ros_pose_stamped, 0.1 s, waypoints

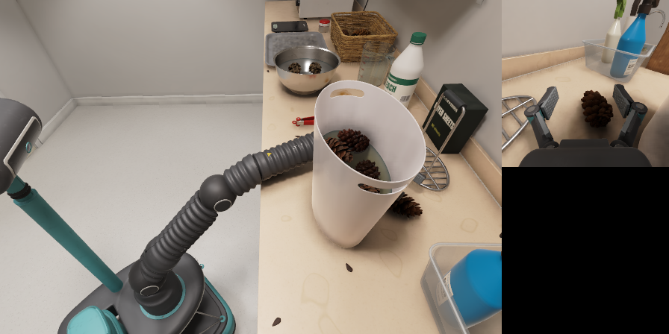R 647 -482 975, -12 -99 -8, -98 11 14, 90. Camera 87 -548 1494, 45 54 -71, 74 -67 -5
pose: {position: {x: 0.6471, y: -0.4824, z: 0.9754}, orientation: {x: 0.524, y: -0.513, z: 0.414, w: 0.539}}
gripper: {position: 0.0903}

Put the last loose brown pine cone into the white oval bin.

pose: {position: {x: 0.6339, y: -0.4865, z: 0.9509}, orientation: {x: 0.520, y: -0.544, z: 0.389, w: 0.531}}
